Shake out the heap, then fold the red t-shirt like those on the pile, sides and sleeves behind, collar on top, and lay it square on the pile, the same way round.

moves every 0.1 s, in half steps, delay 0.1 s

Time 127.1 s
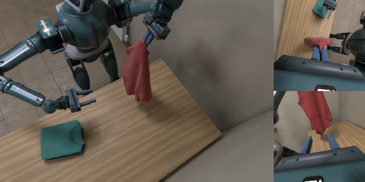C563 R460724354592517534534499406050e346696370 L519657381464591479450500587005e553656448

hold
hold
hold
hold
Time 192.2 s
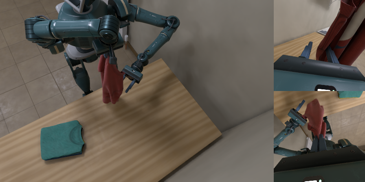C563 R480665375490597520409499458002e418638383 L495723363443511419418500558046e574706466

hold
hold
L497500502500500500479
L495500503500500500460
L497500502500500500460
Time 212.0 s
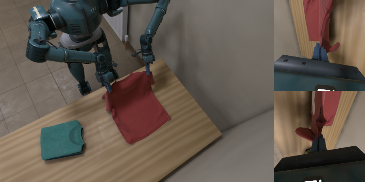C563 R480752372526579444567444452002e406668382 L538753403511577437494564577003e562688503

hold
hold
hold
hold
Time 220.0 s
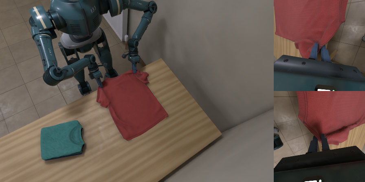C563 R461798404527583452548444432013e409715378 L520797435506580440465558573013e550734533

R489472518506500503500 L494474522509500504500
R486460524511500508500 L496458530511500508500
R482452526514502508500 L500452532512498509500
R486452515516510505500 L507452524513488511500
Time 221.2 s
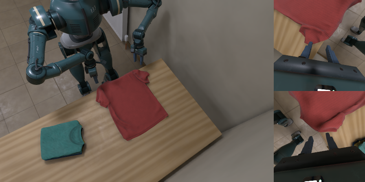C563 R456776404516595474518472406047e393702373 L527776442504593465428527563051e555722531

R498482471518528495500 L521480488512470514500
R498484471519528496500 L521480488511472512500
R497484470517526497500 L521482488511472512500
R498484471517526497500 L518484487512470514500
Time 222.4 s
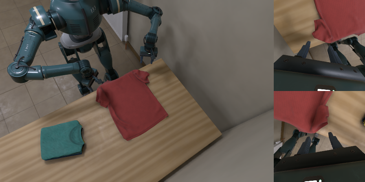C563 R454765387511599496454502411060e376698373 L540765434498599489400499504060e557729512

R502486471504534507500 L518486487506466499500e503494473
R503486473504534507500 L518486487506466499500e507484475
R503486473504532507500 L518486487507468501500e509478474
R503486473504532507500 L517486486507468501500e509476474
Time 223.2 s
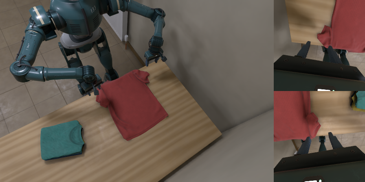C563 R455759376502600499419501441060e380695373 L547760429501600499409500459060e559723501

R500496488501512502500 L508496493503488501500e502490492
R502498495 L503498498502494499500e502492495
R501498497500502500500
L500500500500500500500
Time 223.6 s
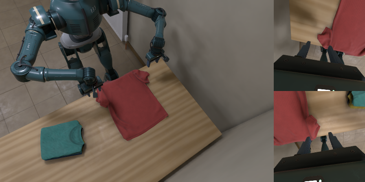C563 R455758373500600500414500450060e381695373 L548758427501600501414501450060e560720499

R500500500
R502502499500500500476 L500502500500500500476
R505508497500496500500 L500508496500502500500
R509518495500490500500 L501516493500506500500
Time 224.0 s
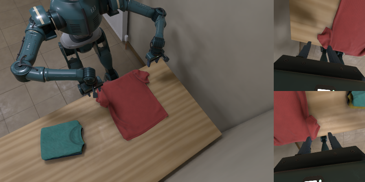C563 R456758373500600500414500450052e381695373 L549759427501600501414501450050e560720499

R514530492500484500500 L498528488500510500500
R519538489500478500500 L497538483500512500500
R523546487500474500500 L498546480498512501500
R523552485500470500500 L499552482498514501500
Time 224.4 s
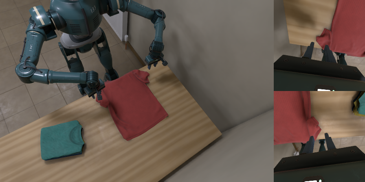C563 R459765371500600501421500438036e385698373 L548765424500600501410501456036e559722497

R522556485499468498500 L498556485498516501500
R517558490499470498500 L497558486498516501500
R511558496499472498500 L497558490500516500500
R508558498499474498500 L496558493500514500500
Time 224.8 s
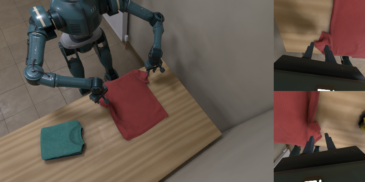C563 R463778368499600500437500422036e391704373 L547778421500600501406500467036e557726496

R506558499500484500500 L498558497
R503560501500494500500 L499560498
R501556502 L499556498499502498500
R501548502 L498548501
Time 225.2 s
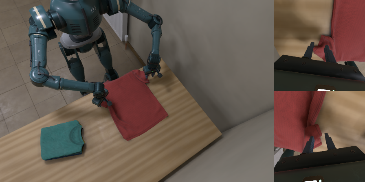C563 R464791368499600500446500416036e394711374 L547791420500600501404500472036e555731495

R500536500 L500536500
R500524500 L500526500
R500512500 L500512500
L500504500
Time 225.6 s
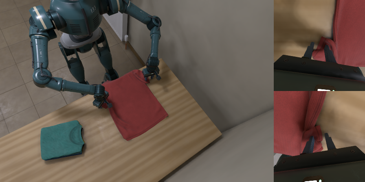C563 R464797368499600500446500416036e395715375 L547797420500600500404500473036e554734495

hold
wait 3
R500504500 L500504500
R500510500 L500510500
R500514500 L498514501
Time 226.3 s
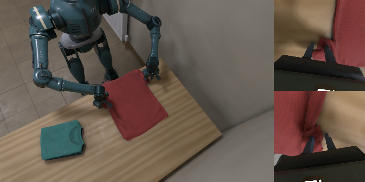C563 R464798368500600500446500416036e395716375 L547798420500600500404500473036e554734495

R500512500 L500510500
R500510500 L500508500
R500506500 L500508500
L500508500501500502500
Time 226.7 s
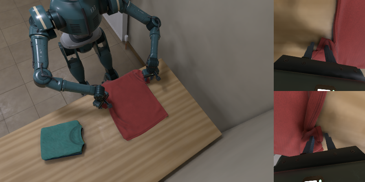C563 R464799368500600500446500416036e395716375 L547800420500600500404500472035e553735494

L500506500
R500506500498500501495 L500506500500500500496
hold
hold
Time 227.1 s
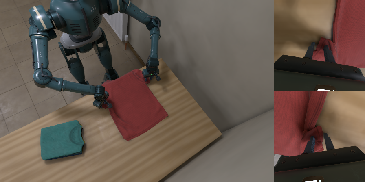C563 R464799369500600500446500416031e395716375 L546800420499600500404499473032e553735494

hold
R499504498498500501494 L503504501502500499494
hold
R496506497 L503506501
hold
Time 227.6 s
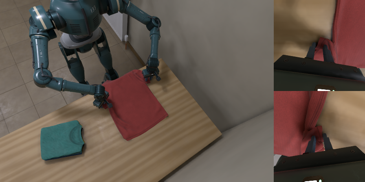C563 R465799369500600500446500416025e396716375 L546800420499600500404499473026e553735494

R499506498501500502495 L501506502499500498494
R499506498
R497506499498500501500 L504506503
L504506503502500499500
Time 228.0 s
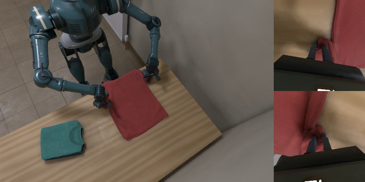C563 R464799369500600501446500416020e396716375 L546800420499600499404499473020e553735495

R499506498498500501494 L504506503502500499495
hold
hold
hold
R496506497500500500495 L501506502502500499495
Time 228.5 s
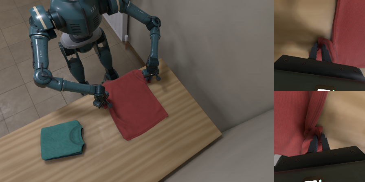C563 R465799369500600500446500416015e396716375 L547800420499600500404499473016e553735494

hold
hold
hold
R499506498499500503497 L503506501500500500497
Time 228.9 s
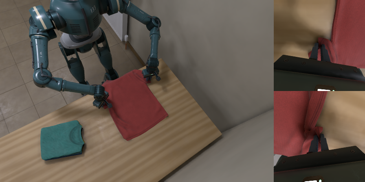C563 R464799368501600500446500416010e395716375 L546800420499600500404500472011e553735494

hold
hold
hold
L502506503502500499495
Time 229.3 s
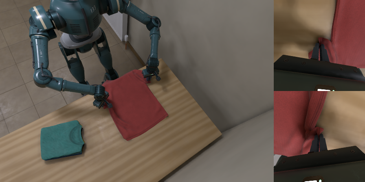C563 R464799368500600500446500416005e396716375 L546800420499600500404499473006e553735494

hold
L503506501
hold
hold
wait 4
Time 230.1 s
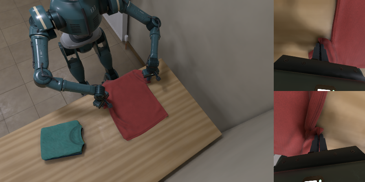C563 R464799368500600500446500416005e396716375 L547800420499600500404499473003e553735494

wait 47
R499500498 L501500502
R499494498 L503494501
R496484497500500500495 L504484503
R495476496 L504474503499500498500
R494476494 L504472503
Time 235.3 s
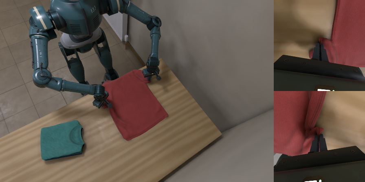C563 R464796368500600500446500416005e395715375 L547797420500600500404500473003e554734495

R492478493 L506476503
R486484492500496500500 L511484503500508500500
R482490492500492500500 L511490503500516500500
R479494491500492500500 L512494505500520500500
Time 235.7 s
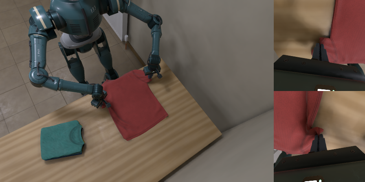C563 R462792367500600500448500415003e392713374 L549793421500600500403500476003e555732496

R479496491500492500500 L512496505500520500500
R483498494500494500500 L509498504500516500500
R485500494500494500500 L508500502500510500500
L505500502500506500500
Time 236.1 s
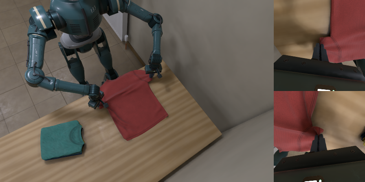C563 R458791365500600500452500412003e388712374 L551792422500600500401500488003e556730497

hold
hold
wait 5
R498500501
R497500502 L497500504 B501500500
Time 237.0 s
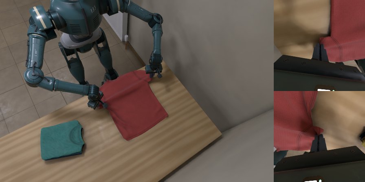C563 R457791365500600500453500412003e387711374 L551792422500600500400500491003e556730497

R495500503 L496500505 B503500500
R494500506 L494502506 B505501500
R492500509 L493502508 B506501500
R491500512 L491500512 B507502501
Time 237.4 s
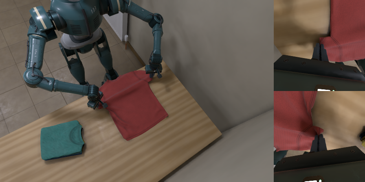C563 R457791365500600500453500412003e387711373 L551792422500600500400500491003e557730497

R487500514 L487500514 B508502501
R486500515 L487500514 B510502500
R484500516 L486500515 B511502500
R482502517 L482500517 B513502501
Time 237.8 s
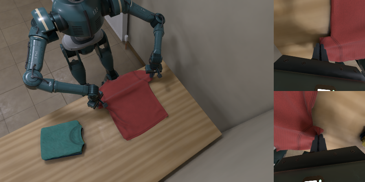C563 R457791365500600500453500412003e386711370 L551792422500600500400500490003e559730497

R480500521 L482502521 B514502501
R481500522 L482502521 B514502500
R479500523 L480500521 B514503500
R477500524501502502500 L479498523500502500500 B515503501
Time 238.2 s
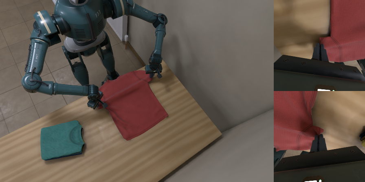C563 R456791365500600500453500412003e386711366 L551792422500600500400500490003e563730496

R477500524 L479500523 B516503501
R477500524 L479502523 B517503501
R475500525 L477500524 B517503501
R477500524 L477500524 B516503501
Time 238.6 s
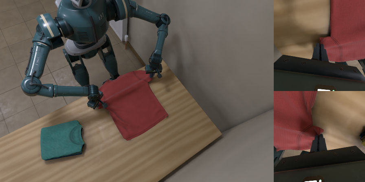C563 R457791365499600500453500412003e387711361 L551792422500600500400500491003e568729495

R477500524 L479500523 B516503500
R477500524 L479500523 B516503500
R479500523e485494502 L480502521 B515503501
R481500522 L480502521 B514503501
